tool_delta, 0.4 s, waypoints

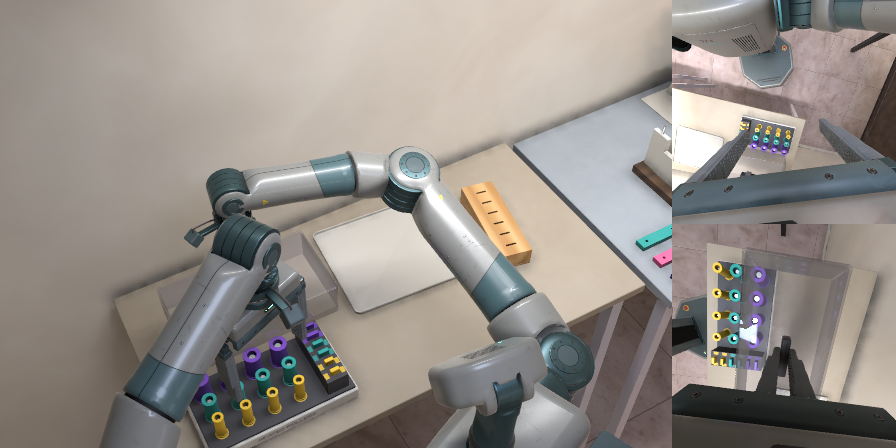R -235 1326 1067, 0 100 1, -46 -1 89, 16. L -144 1062 704, 0 100 0, -65 0 -76, 128. Base. Camera 1550, -3 74 68, 100 4 0

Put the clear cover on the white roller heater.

R529367508501500500484 L500500500500500500500 B500500500
